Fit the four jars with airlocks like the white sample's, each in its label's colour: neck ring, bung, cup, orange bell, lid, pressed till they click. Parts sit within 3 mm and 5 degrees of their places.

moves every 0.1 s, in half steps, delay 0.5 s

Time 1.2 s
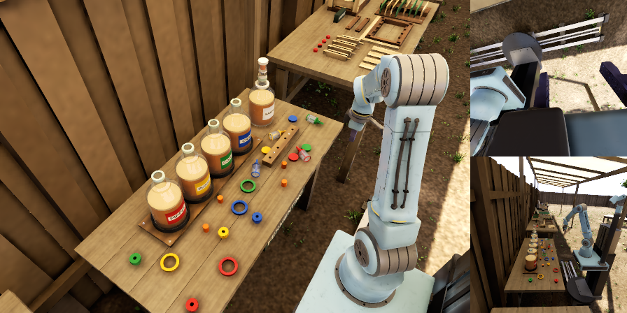C547 R592690445500600500556500583072e582589381

hold
R500494500
R498484499
R482490495
R463508490501500503500
R439526485503502503500
R422538479503502503500
R411548476504502506500
R408550477503502508500
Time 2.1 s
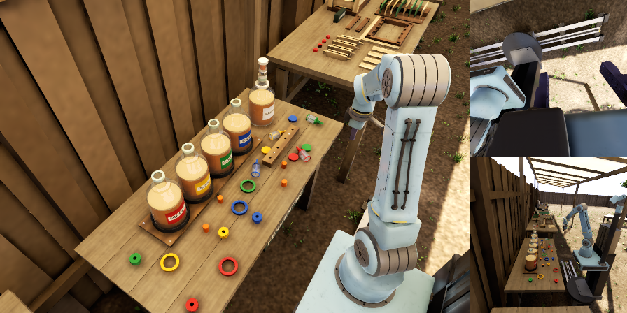C547 R592688445500600500556500583072e582589380

R411550476505502508500
R409552476506504507500
R412550477506504507500
R410550478505504508500
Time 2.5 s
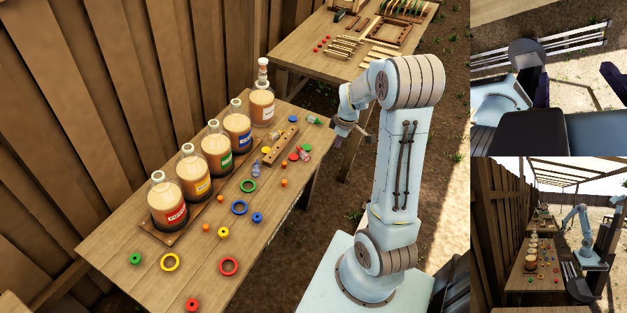C547 R578695441498600502556500583072e578589379

R410552478507504509500
R411552476507502509500
R411552476507502509500
R410552478507504509500
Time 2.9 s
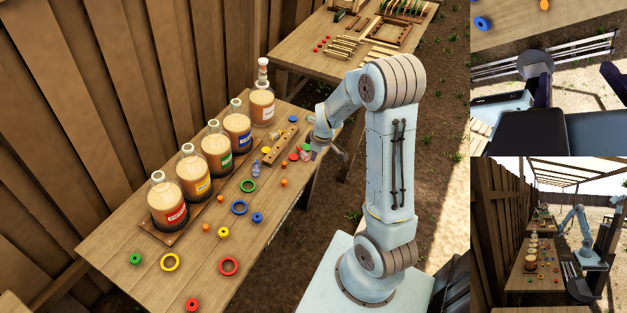C547 R558706436492600506558500581072e572591382

R412550479507504509500
R408552477507504509500
R410552478505504508500
R410554478505502508500
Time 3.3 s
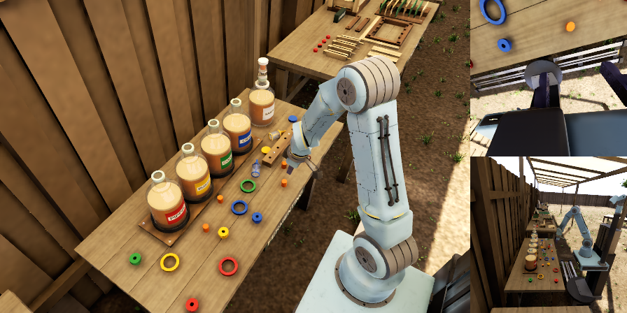C547 R538717431486598511560500580072e563595388

R412552477506502507500
R414552478506502507500
R418552479504502506500
R431546484505502504500
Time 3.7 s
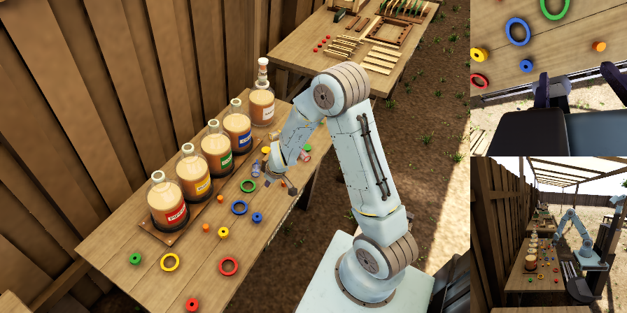C547 R518729426480597516563500578072e553602395

R451536488503502503500
R475528493
R493516497
R496506499
